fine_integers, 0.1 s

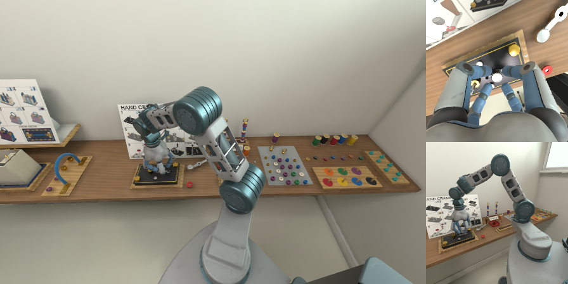R 525 -50 84, 0 0 -100, -95 33 0, 37, tips 0 -28 157, 28 0 157, 0 27 157, -28 0 157. Base. Head -43 45. Camera 0 108 742, 52 -48 -71, -68 -73 0
52531,-5023,8402,18205,-25553,-42,3656,0,-2809,15742,2795,0,15710,0,2748,15692,-2817,0,15718,0,0,0,-7527,7846

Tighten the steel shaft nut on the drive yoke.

52490,-4989,7997,22503,-21857,-31,3667,0,-2857,15695,2806,0,15705,0,2758,15687,-2859,0,15716,-2,-1,-3,-7531,7846
